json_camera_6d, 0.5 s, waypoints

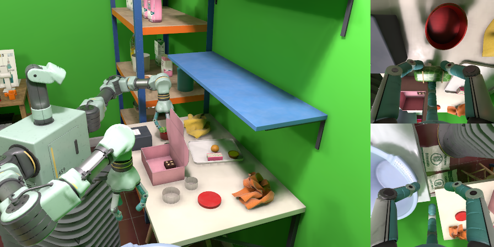R -179 254 956, -2 90 44, 34 -41 84, 58, tips 0 -37 146, 32 18 147, -32 18 146. L -99 21 1649, 6 95 30, 63 -27 73, 43, tips 0 28 146, 25 -14 146, -27 -16 147. Base. Camera 846, 1 -90 -44
{"right": {"position": [-0.179, 0.254, 0.956], "rotation": [-0.939, -0.166, 0.300, 0.342, -0.413, 0.844], "gripper": 0.058, "thumb": [0.000, -0.037, 0.146], "index": [0.032, 0.018, 0.147], "middle": [-0.032, 0.018, 0.146]}, "left": {"position": [-0.099, 0.021, 1.649], "rotation": [-0.773, -0.150, 0.616, 0.632, -0.268, 0.727], "gripper": 0.043, "thumb": [0.000, 0.028, 0.146], "index": [0.025, -0.014, 0.146], "middle": [-0.027, -0.016, 0.147]}, "base": [0.000, 0.000, 0.000]}

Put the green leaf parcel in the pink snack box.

{"right": {"position": [-0.179, 0.254, 0.956], "rotation": [-0.940, -0.164, 0.300, 0.342, -0.412, 0.845], "gripper": 0.058, "thumb": [0.000, -0.037, 0.146], "index": [0.032, 0.018, 0.146], "middle": [-0.032, 0.018, 0.146]}, "left": {"position": [-0.155, 0.052, 1.531], "rotation": [-0.792, -0.277, 0.545, 0.611, -0.394, 0.687], "gripper": 0.028, "thumb": [0.000, 0.025, 0.145], "index": [0.021, -0.015, 0.145], "middle": [-0.018, -0.010, 0.145]}, "base": [0.000, 0.000, 0.000]}
